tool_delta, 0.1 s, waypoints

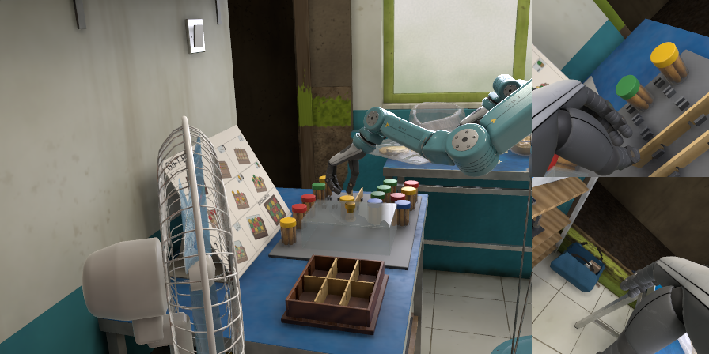R 680 431 1720, 5 100 -3, -91 6 41, 96, tips 15 -12 123, 21 106 124, 4 106 125. L 191 447 1387, 0 100 0, 94 0 -34, 13, tips 15 -33 125, 21 -61 125, 4 -61 125. Base. Camera 1300, -2 28 96, 100 6 0

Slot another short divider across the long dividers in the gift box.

R500500500499500500500 L500500508500500499501t500500500i500500500m500500500 B500501500
